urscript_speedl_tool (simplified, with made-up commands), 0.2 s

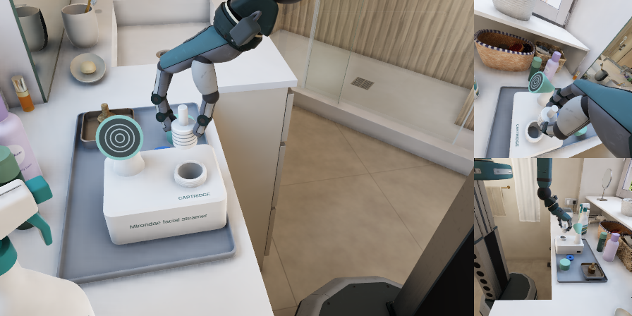R -61 327 441, -6 96 -28, -91 6 42, 28, tips 15 25 124, 24 68 126, 7 68 125. Base. Camera 1344, 3 66 75, 100 -4 0

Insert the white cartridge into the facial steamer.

speedl(in_tool([-0.012, -0.027, 0.106, 0.03, -0.01, -0.09]), a=5)
rq_move(219)
set_thumb([0.000, 0.000, 0.000])
set_index([0.000, 0.000, 0.000])
set_middle([0.000, 0.000, 0.000])
set_base([0.000, 0.000, 0.00])
